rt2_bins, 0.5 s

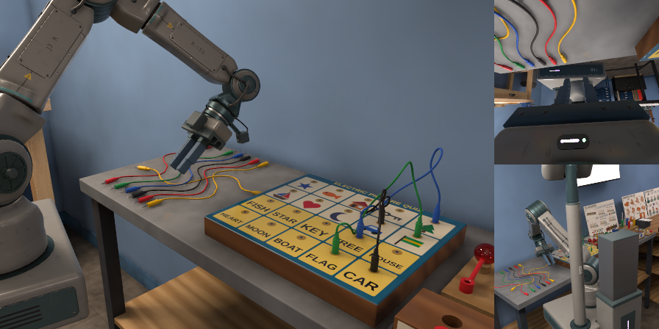R 410 44 912, -73 -8 -68, 12 -99 -1, 24. Base. Camera 96 -759 1222, 48 81 -34, 86 -51 0

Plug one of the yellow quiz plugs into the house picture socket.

0 114 152 101 125 151 146 200 128 128 128
